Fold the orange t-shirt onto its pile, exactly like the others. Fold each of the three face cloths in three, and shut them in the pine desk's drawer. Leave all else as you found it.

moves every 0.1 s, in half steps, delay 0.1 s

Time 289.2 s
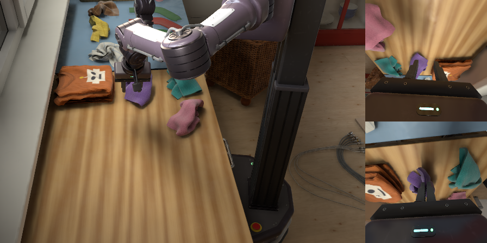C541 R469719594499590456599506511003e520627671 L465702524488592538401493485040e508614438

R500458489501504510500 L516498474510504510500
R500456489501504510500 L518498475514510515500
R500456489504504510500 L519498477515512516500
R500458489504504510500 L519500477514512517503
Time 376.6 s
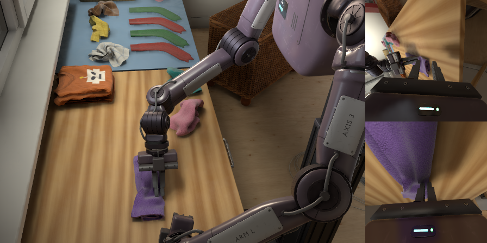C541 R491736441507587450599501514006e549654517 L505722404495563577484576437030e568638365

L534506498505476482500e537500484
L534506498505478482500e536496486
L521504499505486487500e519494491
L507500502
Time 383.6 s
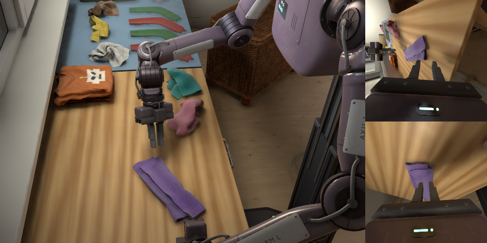C541 R488721476510589456583517554015e548652539 L513724404488560579509580440030e579637360

R512498448502498493500 L512500536497482500500
R510498449502498493500 L509500533497482500496
R511502451500498494500 L507502531500482500500
R510502452500500494500 L507504531500482500500
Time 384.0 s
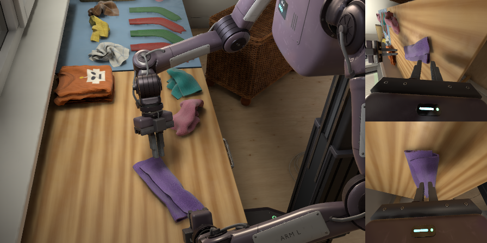C541 R490722465515589457583513555010e544651532 L515725411479561576517579441023e589639361

R510502455500500494500 L506504530497482500500
R510502455500498494500 L505504528497482500496
R511504456502498493500 L506506527499484501500
R510504458502498493497 L505506526500484500500
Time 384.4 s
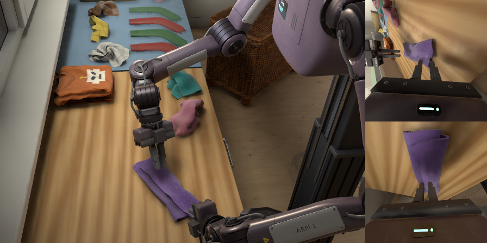C541 R492723454520588457583508556010e541651525 L516726417469562572525578443019e599641365

R511506459500498494500 L503506524499482499500
R513506461500498494490 L504506521497482500497
R513506461500500494500 L504508519497482500500
R513506461500500494500 L501508518499482499500
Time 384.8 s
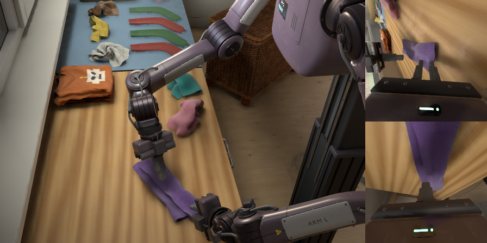C541 R494724445525587458582504557000e537648518 L516728422460563567533578446016e606643369

R511506462500498494500 L501508518500484500500
R511508462502498496500 L501508516499484501500
R512512464 L501508513
R515516467 L500508511500498500497
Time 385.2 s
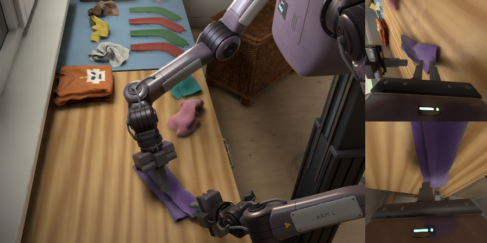C541 R497727435529587459582500558000e533645508 L516730425453564561539577450016e611644374

R517520468 L500512511499500499497
R517526468 L500514511
R516530471 L497514508
R518528472 L497512506
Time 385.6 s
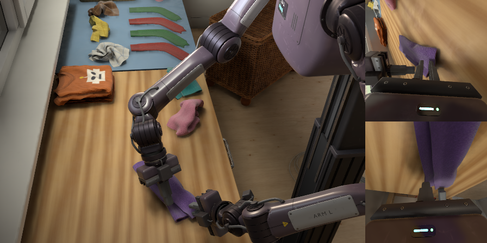C541 R500733427529587459582500558000e533643502 L515733427453564560540577449013e610646376

R512518483500500500500 L500508503
hold
hold
L501498504
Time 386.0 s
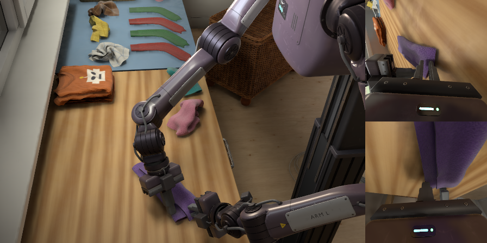C541 R501736425529587459581500558000e532641499 L515735427453564560540577449013e609647377

hold
hold
R503496503
R501496504
hold
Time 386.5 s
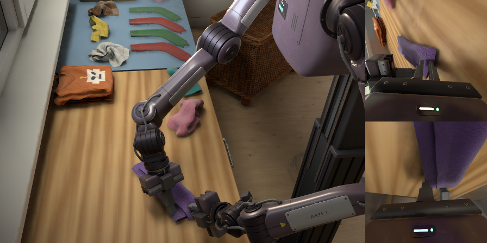C541 R501735425529587459582500558000e532642499 L515735427453564560540577449013e609647377

hold
hold
R504498502
R504502502
R504504502
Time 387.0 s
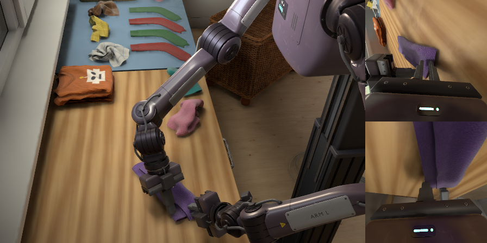C541 R501736425529587459582500558000e532642499 L515734427453564560540577449013e609647377

R504502499
R504502499
hold
hold
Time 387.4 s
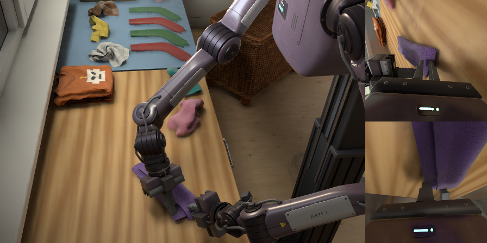C541 R502737425529587459582500558000e532641499 L515735427453564560540577449013e609647377

R503500503
hold
R503500500
hold
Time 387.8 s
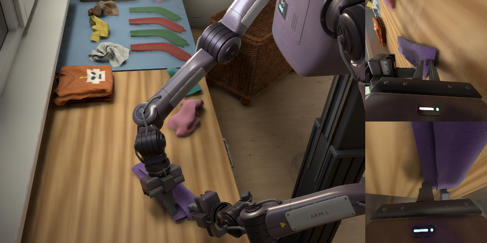C541 R502737424529587459581500558000e532641498 L515734427453564560540577449013e609647377

hold
R503500503
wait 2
L501504501
L501508501
R504502502 L501506501
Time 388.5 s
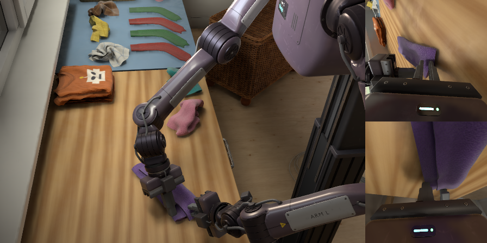C541 R502737424529587459582500558000e532641498 L515735427453564560540577449013e609647377

L501504501500498500500
L501504499
L500504497
R503502500 L497504497499500501503
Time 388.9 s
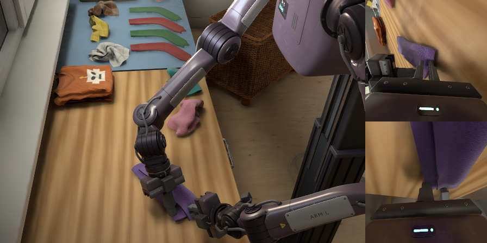C541 R502737424529587459582500558000e532640498 L515736427452564560540577450012e609647377

L495504494499500501503
L493504493499500499503
L492504491
L490504490
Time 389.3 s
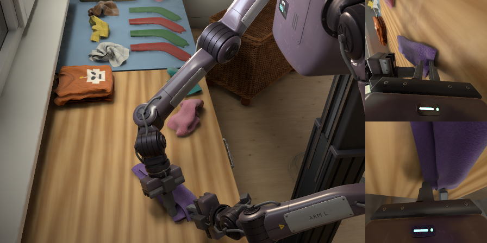C541 R502737424529587459582500558000e531640497 L514735426452564561539577450014e607647377

R504502502 L489504488
L488504487
L488504487
hold
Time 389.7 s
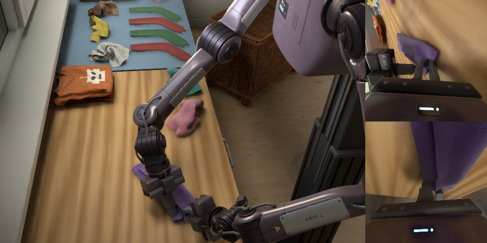C541 R502737424529587459582500558000e531640497 L511735424453564561539577450014e605648376

hold
hold
R504486502 L502490496
R503472503 L504476493
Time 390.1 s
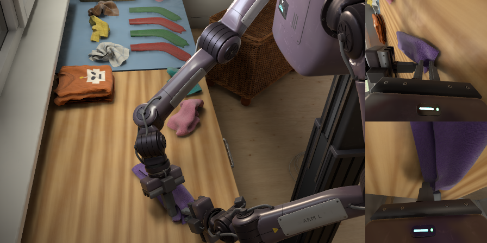C541 R502737424529587459582500558000e531640497 L511735424453564561539577450014e605648376

R504468504 L504470496
R504470507 L507472499499502501500
R503476509 L506480500494508503500
R500484508500500503510 L504488502489516505500
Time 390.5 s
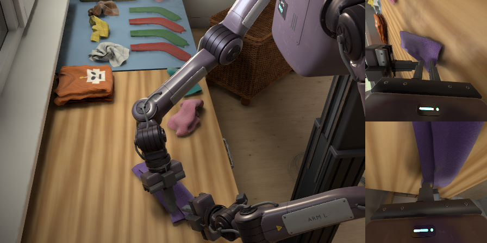C541 R502731425529587460582500558000e534644503 L511730422453564560539576448015e608645373

R500488508501500504506 L501492501483524508500
R498490513503500506507 L503494503480528508500
R497490517503498506500 L501494501480530508500
R498490518503498506500 L503494503480530508500
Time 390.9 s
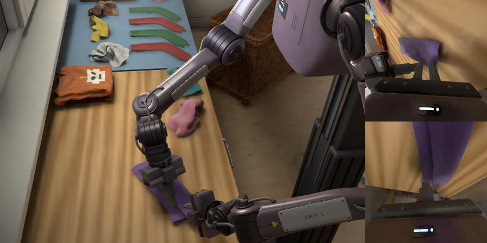C541 R501729426526588460582502558000e536646505 L512728422459569560526571435015e605644370

R496490523503500506500 L504494502480530508500
R496492525503500506505 L503494503480530508500
R495492527503498506500 L503496503480530508500
R492492529503498506503 L504496504480530508500
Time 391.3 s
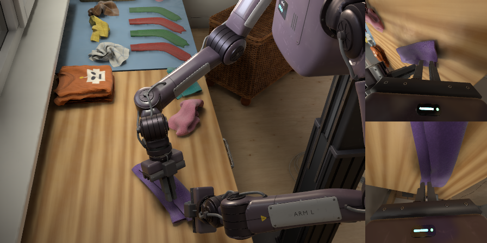C541 R500727431523590463581504558005e538648509 L512727422468576557505561421015e600642366

R492494532501500507500 L503496503478530509500
R492494535501500507500 L503496503478530509500
R492494538503500506500 L504496504480530508500
R490494539503500506504 L504496504480530508500
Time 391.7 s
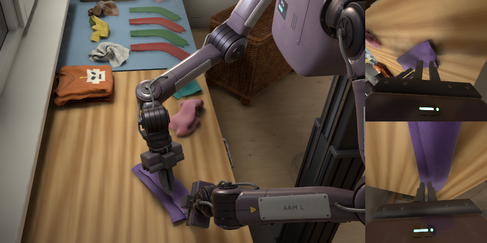C541 R498726437518592464580507559007e540650515 L512727423476583551482548414015e595641364

R489496544504498507500 L501496504480528508500
R487496545504498507500 L501496504480528508500
R487496548503500506500 L503498506478530509500
R486496549503500506500 L503498506477530508500
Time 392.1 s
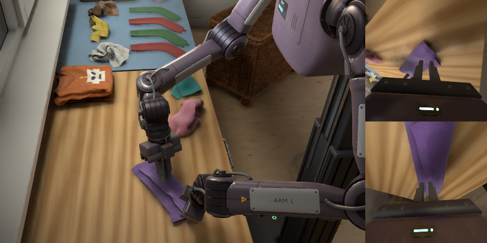C541 R495725448513594467579510560011e541651524 L512726423481589541458531415015e589640362

R486496552503498506500 L503498506479530506500
R486496555503498506504 L501498507480530508500
R484498556503500506500e506500530 L501498507480530508500
R483498557503500506505e506500530 L501498507480530508500
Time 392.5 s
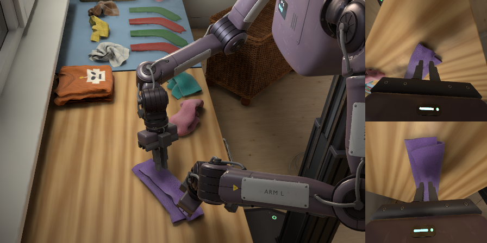C541 R491724459509595469579512561011e542651531 L513726424484594531437514423015e584640363

R484498562503500506500e503498533 L501498507480530508500
R485498558503498506500 L500498508480526508500
R490500536 L501498507489516505500
hold
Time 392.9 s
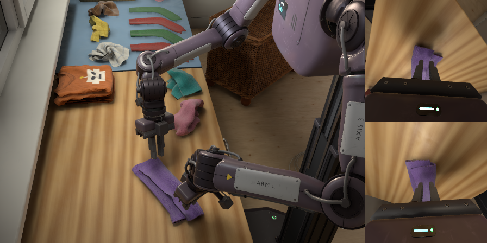C541 R488724470506596471578514561016e543650537 L512726426484597521423501436015e581641364

hold
hold
hold
hold
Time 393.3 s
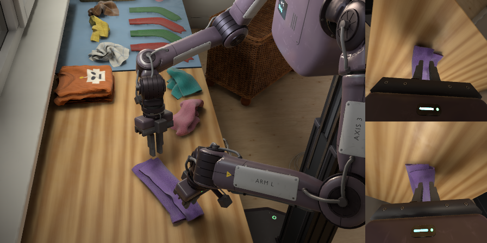C541 R487724471506596471578514561016e543650538 L512726426484597520422500438015e581641364

hold
R502506496504504502497 L500506503496502498497
R502514490510506502500 L497512503492504497495
R499520487511506500500 L496514504492506497500
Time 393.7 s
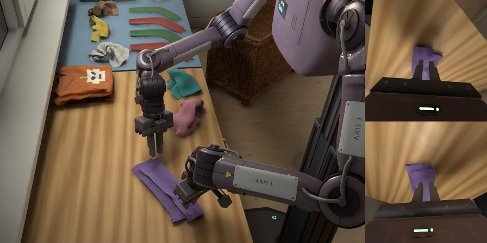C541 R487725471505596472578513561016e543650537 L512727426485597519421500438015e580641364

R498520486510506502500 L497516503492506497497
R499518487510506502495 L498516504492506497500
R502518487510506502494 L498514504492504497500
R500518489510506502500 L497514503490504495500
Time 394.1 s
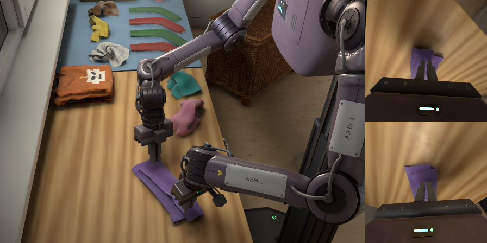C541 R487729468504598480581509558006e542650533 L511730427488598513419498442006e576643368

R500518489510506502495 L498516504490506495494
R499518487511506500500 L496516504492506497500
R500518489510506502500 L497514503492504497500
R502508493507504502500 L499508501
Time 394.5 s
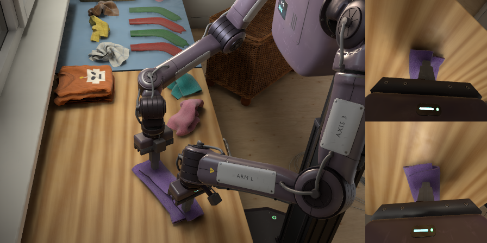C541 R487734465503599488583504555000e540650528 L510734427491599507416497445000e572645372

R501502499
hold
L503498503
hold
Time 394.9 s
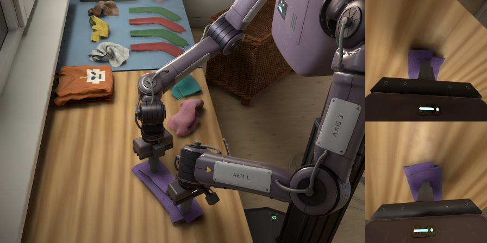C541 R486735464502600491584503553000e539650526 L510735427492600505416496446000e571645373

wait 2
R503500503 L501500501
R503502503 L501502501
R503504500
R501504499
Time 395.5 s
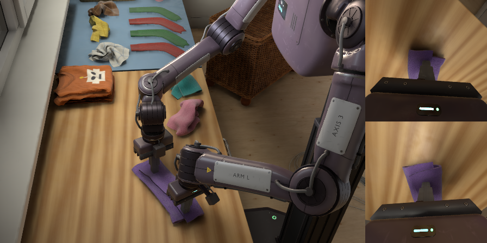C541 R486736464502600491584503554000e539650526 L510736427492600505416496446000e571645373

R501504499 L500500500
R501504501
R501504501 L501500501
L501500501
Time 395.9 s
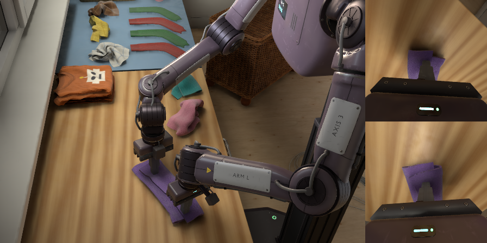C541 R486737464502600491584503553000e539650526 L510736427492600505416496446000e571645373

L501502501
R503502500
hold
hold
hold
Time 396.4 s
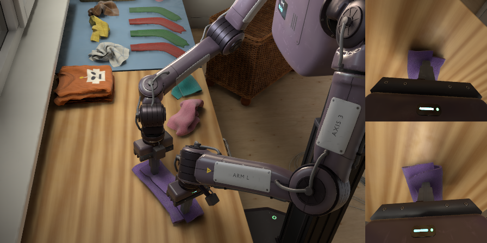C541 R486737464502600491584503554000e539650526 L510736427492600505416496446000e571645374

R508502503 L506500503500502500500
R515502508499502501500 L513500505500504500500
R525502512500506500500 L518500505500504500500
R533502515500508500500 L521502508500506500500
R536504518500506500500 L525502509500508500500
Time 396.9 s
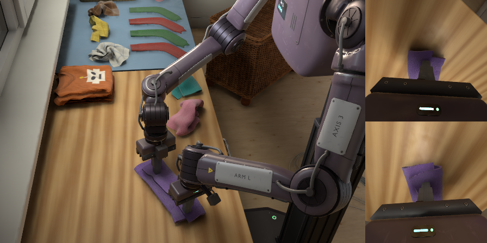C541 R489737465501600491585504552000e541651528 L512736428492600505415496448000e572645373

R539504518500508500500 L527500511500508500500
R540506520501508499500 L527502511500508500500
R543506520501508499500 L529502511500508500500
R546506523500510500500 L531502512500510500500
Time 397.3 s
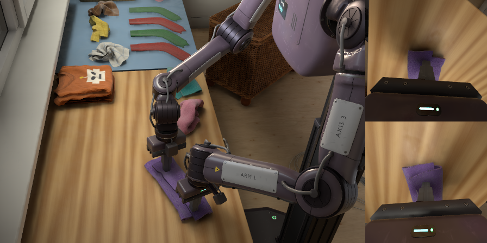C541 R497737468500600491589504546000e549653535 L518737430493600506412496453000e575645371

R549506523499510499500 L531502512500510500500
R550506524500510497500 L532502514500510500500
R553508524501510499500 L535502514500510500500
R553508524501512499500 L535502514500510500500
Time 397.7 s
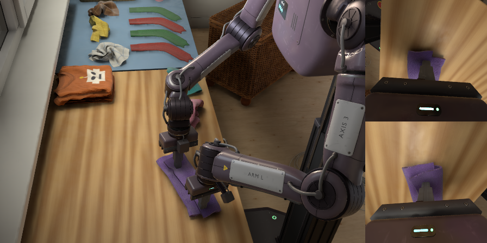C541 R506737472500599490591504540000e555654540 L523737433493600506409496459000e576645370

R553506524501512499500 L535502514500510500500
R553508524501510499500 L535502514500512500500
R554508523501510499500 L535504514499512499500
R554508523501510499500 L533502515499510499500
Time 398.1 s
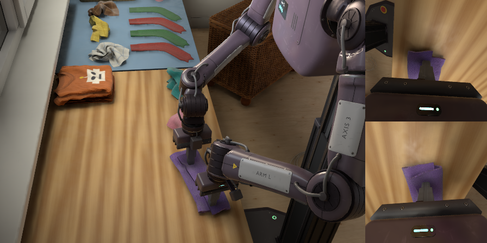C541 R516738476499600490594504533000e563653547 L531737436493600507406496467000e578644369

R553508524501510499500 L533502515500510500500
R552508523500510497500 L532504514500510500500
R550508521499510499500 L532504514500510500500
R549508520500510500500 L531502512500510500500
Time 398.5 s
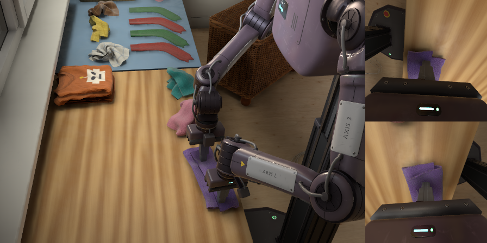C541 R526738480498600490597504525000e569651554 L537737439494600507403496475000e580644368

R546508520501508499500 L531502512500510500500
R543508520501508499500 L527504511500508500500
R542508518501508499500 L524504511500506500500
R538508517501506499500 L522502509500506500500
